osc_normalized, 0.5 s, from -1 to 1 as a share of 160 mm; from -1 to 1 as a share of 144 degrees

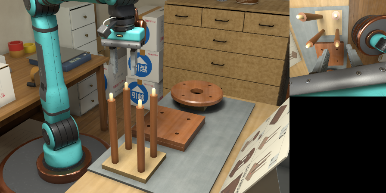R 587 -125 297, 0 0 -100, -93 -36 0, 44. Camera 1195 -793 659, -56 70 -45, 78 62 -1

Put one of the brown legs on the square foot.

[0.005, 0.019, -0.384, 0.000, 0.000, 0.000, 0.19]
